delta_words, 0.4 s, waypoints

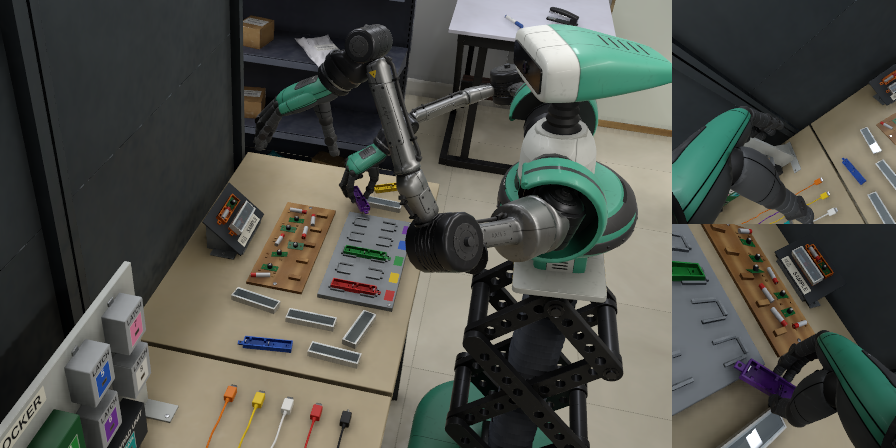R 118 1063 1647, -3 100 -1, -95 -3 -32, 21, tips 15 28 124, 24 64 126, 6 64 125, -10 42 56, -22 42 51. L -27 615 1101, 0 100 0, 97 0 -24, 96, tips 15 12 123, 21 -106 124, 4 -106 125, -13 -107 122, -28 -104 102. Base. Camera 1946, 3 57 82, 100 -6 0

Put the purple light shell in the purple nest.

R right 19 up 4 near 41 ccw 28 close 15t500512497i499493498m500494498r500501499l500500500 L right 0 B500500500
